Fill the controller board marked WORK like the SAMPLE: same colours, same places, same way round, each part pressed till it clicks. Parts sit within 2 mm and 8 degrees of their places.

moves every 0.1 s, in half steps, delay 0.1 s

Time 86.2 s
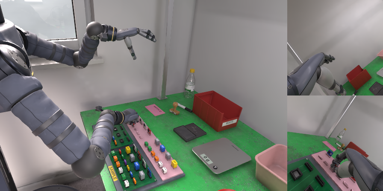C528 R487658475523590536561458567000t512545622i523549623m506559626r490543556l478542551e462612361 L500559480566574513427567485096t515512623i521394624m504394625r487393622l472396602e413589522

hold
hold
R499498503495496509500
R499498503493492514500
R501500502493494509500
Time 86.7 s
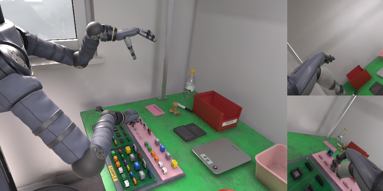C528 R487658475520591536561460568000t512545622i523549623m506559626r490543556l478542551e463611361 L500559480566574513427567485096t515512623i521394624m504394625r487393622l472396602e413589522

R500506500494498502500
R497506503487500495500
R496506506476500490500
R498504505482500492500
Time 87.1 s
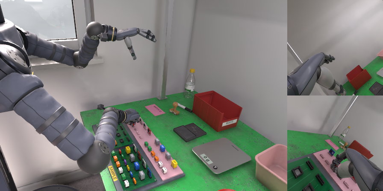C528 R487659475517594530560466572000t512545622i523549623m506559626r490543556l478542551e466608363 L500559480566574513427567485096t515512623i521394624m504394625r487393622l472396602e413589522

R499504503492500497500t499507497
R500504500
hold
hold
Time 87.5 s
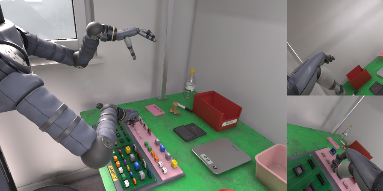C528 R487660476520595522559470575000t512545622i523549623m506559626r490543556l478542551e467608367 L500559480566574513427567485096t515512623i521394624m504394625r487393622l472396602e413589522

hold
R500502500
R500504500
hold
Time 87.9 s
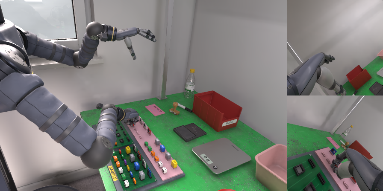C528 R487660476520595522559470575000t512545622i523549623m506559626r490543556l478542551e467608367 L500559480566574513427567485096t515512623i521394624m504394625r487393622l472396602e413589522

hold
hold
Rt500504499i500499500m500493497
Rt500501500i500501500m500499500
Rt500498500i500502500m500501500
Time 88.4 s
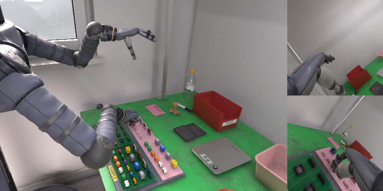C528 R487660476520595522559470575000t512545622i523549623m506559626r490543556l478542551e467608367 L500559480566574513427567485096t515512623i521394624m504394625r487393622l472396602e413589522

Rt500497500i500503500m500502499
Ri500503500
Rm500501499
hold
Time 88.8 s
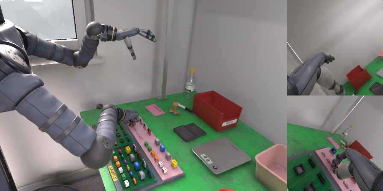C528 R487660476520595522559470575000t511542622i522550622m506562626r490543556l478542551e467608367 L500559480566574513427567485096t515512623i521394624m504394625r487393622l472396602e413589522

Ri501503501
hold
Ri501503502m500499500
Ri501504502
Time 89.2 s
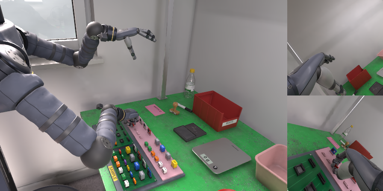C528 R487660476520595522559470575000t511542622i523550622m506563625r490543556l478542551e467608367 L500559480566574513427567485096t515512623i521394624m504394625r487393622l472396602e413589522

R501496502e507492501
R501492502
R501488502i500504501
R499488498t501498500i500501500m500499500r500499501l500500501
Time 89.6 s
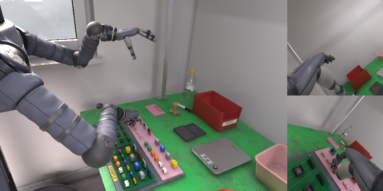C528 R487659476520595522559470575001t511542622i523554624m506562626r490543556l478542551e468607367 L500558480566574513427567485096t515512623i521394624m504394625r487393622l472396602e413588522

R499482498t502496501i500502501m500498500r500497503l500499504
R498480501t502495502i500503501m500498500r500497504l500499503
R500480500t502495502i500503501r500499506l501498505
R500486500r500500504l500500503
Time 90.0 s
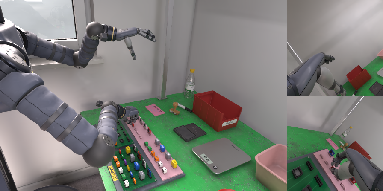C528 R487656476520595522559470575005t513538623i523556625m506560626r490540559l478541554e469606367 L500559480566574513427567485096t515512623i521394624m504394625r487393622l472396602e413588522

R500494500i500502501r500499503l500500503
Rt501499500r500500502l500500502
Rr500500502
Rr500500502
Rr500500502l501500501
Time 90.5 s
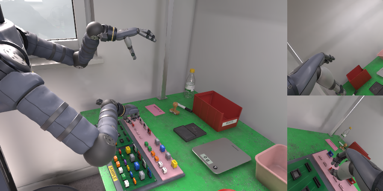C528 R487654476520595522559470575010t515535624i523559626m506560625r490540564l478540558e469605366 L500559480566574513427567485096t515512623i521394624m504394625r487393622l472396602e413588522

hold
R502498499t500497500i500502500m500502500
R507498501l500499501
R510498502495506498500t500498500
R503498503488514496500
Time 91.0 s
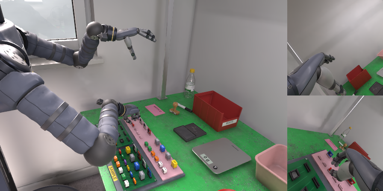C528 R488654476521595522560470575014t515532624i523561626m506561625r490540566l479539560e469605366 L500559480566574513427567485096t515512623i521394624m504394625r487393622l472396602e413588522

R500498504481520495500
R498498505479524496500
R498500505479524496500
R500500504479524496500
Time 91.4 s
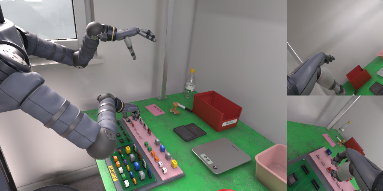C528 R488654476525597505570478568015t515532624i523561626m506562626r490540566l478539560e469607375 L500559480566574513427567485096t515512623i521394624m504394625r487393622l472396602e413588522

R500500504480524498500e496500558
R500500504480524498500
R500500504478524498500
R500500504478524500500
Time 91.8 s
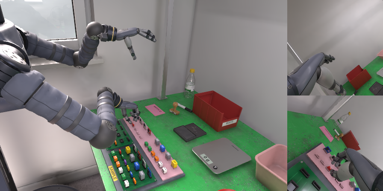C528 R488654476527595486581486557015t515532624i523561626m506562626r490540566l478539560e467607387 L500559480566574513427567485096t515512623i521394624m504394625r487393622l472396602e413589522

R500500504478524500500
R499500503479524502500
R502506504484520502500
R503518503
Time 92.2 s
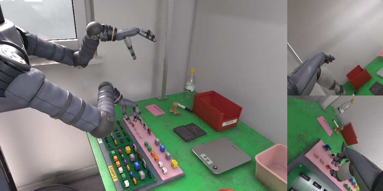C528 R488654476521592467590495544015t515532624i523561626m506562626r490540566l478539560e464607399 L500559480566574513427567485096t515512623i521394624m504394625r487393622l472396602e413588522

R504524500
R502520499
R500512500
R500508500
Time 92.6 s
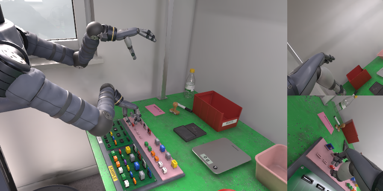C528 R489658477520591465591496542015t515532624i523561626m506562626r490540566l478539560e462607402 L500559480566574513427567485096t515512623i521394624m504394625r487393622l472396602e413588522

hold
R499502498
hold
hold
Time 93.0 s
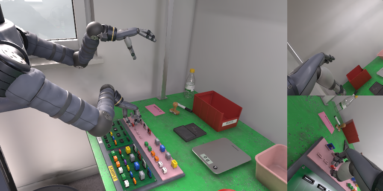C528 R489659476520591465591496542015t515532624i523561626m506562626r490540566l478539560e462608402 L500559480566574513427567485096t515512623i521394624m504394625r487393622l472396602e413588522

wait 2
Rt500505500i500494500m500495500
R502500499
Rt500505500i500493500m500494500
Rt500505500i500493500m500494500
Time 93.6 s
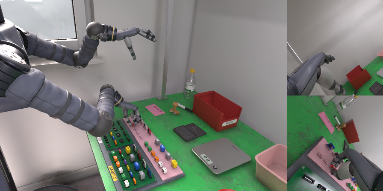C528 R489659476520591465591496542006t515536624i523556626m506557626r490540566l478539560e462608402 L500559480566574513427567485096t515512623i521394624m504394625r487393622l472396602e413589522

Rt500505500i500498499m500494500
Rt500503499i500496498m500498499
Rt501509496i499494497m500497497r500501498l501500498
Rt502514494i498491497m500495496r500500497
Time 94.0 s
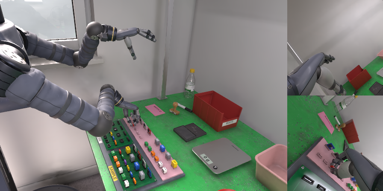C528 R489659476521591465591496542003t515537625i524554626m506554626r490540566l478539560e462608402 L500559480566574513427567485096t515512623i521394624m504394625r487393622l472396602e413588522

Rt502514494m499494496r500500497l501500497
Rr500500497
R497496499t502513496r500500497l501500497
R499488498r500500497
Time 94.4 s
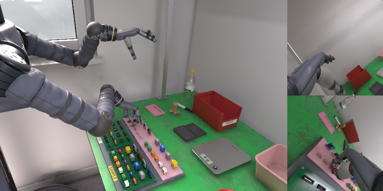C528 R489659476521591465591496542001t515539624i524554626m506555625r490540562l479539557e462608402 L500559480566574513427567485096t515512623i521394624m504394625r487393622l472396602e413589522

R499476498r500500497l500500498
R497466499m500494497r500500497l500500498
R478468500
R450482504t502513495r500501498l500501498e493502509
